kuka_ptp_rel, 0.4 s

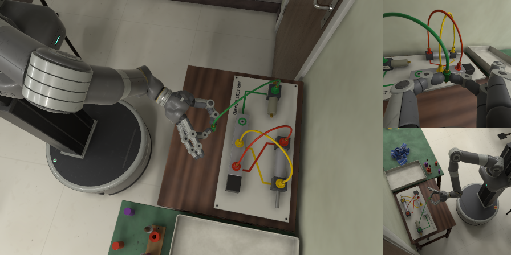R joints 27 69 33 123 43 -102 88, 682 -23 140, 91 -27 -31, -27 -96 6, 9, tips 0 -18 158, 30 107 171, 0 14 160, -30 103 172. Torso joints 873. Camera 714 -340 1008, -11 33 -94, 97 23 -3

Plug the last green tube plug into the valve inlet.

PTP_REL {A1 -6.96, A2 3.79, A3 7.20, A4 -12.72, A5 11.21, A6 3.23, A7 -5.88}
GRIP(0.0)
SET_thumb({thumb_x 0.0, thumb_y 1.1, thumb_z -0.9})
SET_index({index_x 0.0, index_y -1.5, index_z 1.3})
SET_middle({middle_x 0.0, middle_y -2.9, middle_z -2.0})
SET_ring({ring_x 0.0, ring_y -2.7, ring_z 0.9})
SET_torso({t1 -1.4})
